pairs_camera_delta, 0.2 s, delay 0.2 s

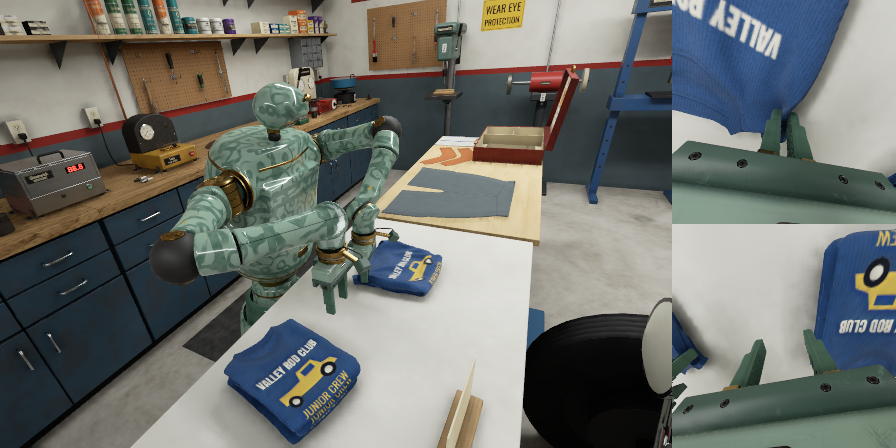R 3 180 795, 8 89 45, -48 43 -77, 50. L 87 157 1011, 7 91 41, -31 41 -86, 9. Base. Camera 631, -8 -89 -45

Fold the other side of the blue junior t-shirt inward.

R: position x=+0 y=+0 z=+0 | L: position x=+0 y=+1 z=-1 rotation rx=+0.1 ry=+0.0 rz=+0.1 grip=-3 | base forward=+0 left=+0 turn_left=+0.0
